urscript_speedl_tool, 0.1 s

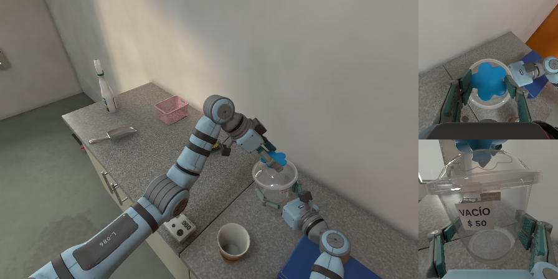R 220 566 409, -39 21 90, 91 -4 41, 102. L 193 448 419, 71 70 -2, 12 -15 -98, 65. Camera 707, 2 67 74, 100 -3 0

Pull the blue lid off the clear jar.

speedl(in_tool([0.000, 0.000, 0.000, 0.00, 0.00, 0.00]), a=5) # right
rq_move(77) # right
speedl(in_tool([0.018, -0.002, -0.018, 0.00, 0.00, 0.00]), a=5) # left
rq_move(145) # left
